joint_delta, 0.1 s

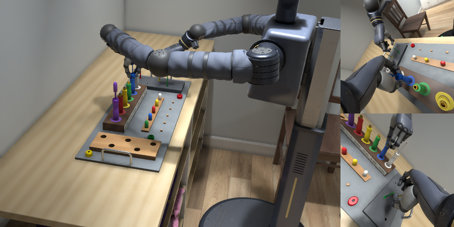R joints 66 52 -75 116 -133 56 -139, 540 -136 103, 11 6 -99, 87 47 13, 12, tips 18 27 106, 17 66 108, 7 43 74, -10 40 66, -21 40 59. L joints 82 11 -74 42 111 -88 -85, 624 41 141, 3 -2 -100, 42 91 0, 17, tips 15 -31 124, 23 -62 125, 7 -63 125, -10 -43 56, -22 -41 51. Torso joints 681. Base. Camera -101 1437 854, 31 -81 -50, -92 -39 5

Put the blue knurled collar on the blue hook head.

R500499500501499501501501t500500499i500500500m500500500r500500499l500500500 L497515502527497515528485t500489496i499505498m500507497r500500500l500500500 B500500500
